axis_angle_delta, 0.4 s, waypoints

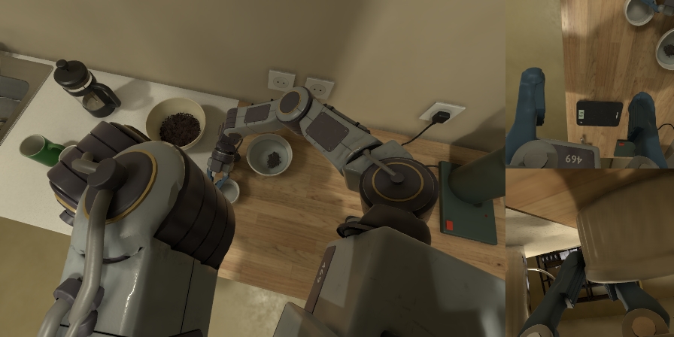R 398 -201 41, -7 83 -56, -100 -8 0, 4. L 306 -60 438, 0 0 -100, 0 -100 0, 72. Base. Camera 185 -50 789, 16 -32 -93, -90 -44 0

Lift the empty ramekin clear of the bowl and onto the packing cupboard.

right gripper: 2.3
left position: 0.0 0.0 0.0
